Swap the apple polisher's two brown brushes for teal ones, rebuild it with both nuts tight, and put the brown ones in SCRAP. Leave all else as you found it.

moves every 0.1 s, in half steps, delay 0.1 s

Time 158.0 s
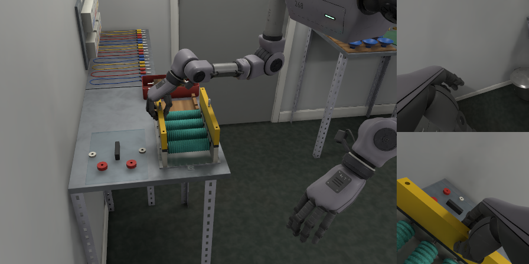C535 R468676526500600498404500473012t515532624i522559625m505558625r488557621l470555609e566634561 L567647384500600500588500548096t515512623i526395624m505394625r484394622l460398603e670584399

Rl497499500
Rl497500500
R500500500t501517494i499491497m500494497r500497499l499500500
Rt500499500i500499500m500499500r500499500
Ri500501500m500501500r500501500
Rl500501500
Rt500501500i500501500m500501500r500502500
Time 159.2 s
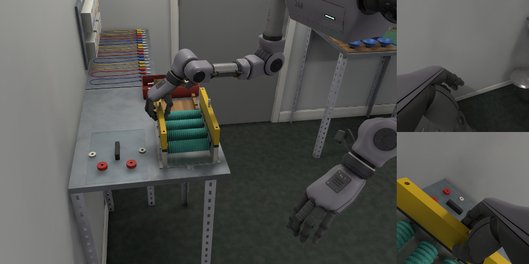C535 R468676526500600498404500473027t515525624i522567625m505567625r488566622l468564609e567634561 L567647384500600500588500548096t515512623i526395624m505394625r484394622l460398603e670584399

hold
hold
Rm500501500
hold
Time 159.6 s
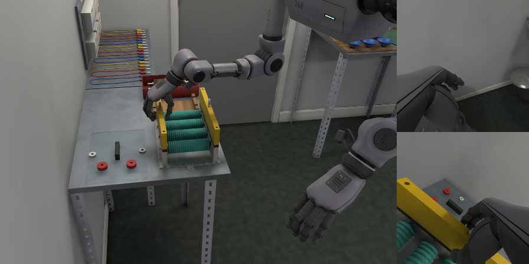C535 R468676526500600498404500473040t515519624i523574625m505574625r487574622l466575609e567634561 L567647384500600500588500548096t515512623i526395624m505394625r484394622l460398603e670584399

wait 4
R500492500
R500476500
R498452501
R494428502501498498500
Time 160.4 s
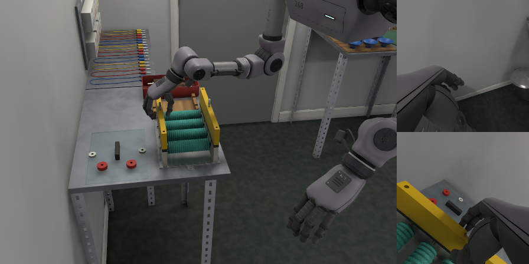C535 R468672526500600498404500473040t515519624i523574625m505574625r487574622l466575609e566634561 L567647384500600500588500548096t515512623i526395624m505394625r484394622l460398603e670584399

R481422507507492494500
R462432512511482487500
R445462510515478486500
R432494499514482490500
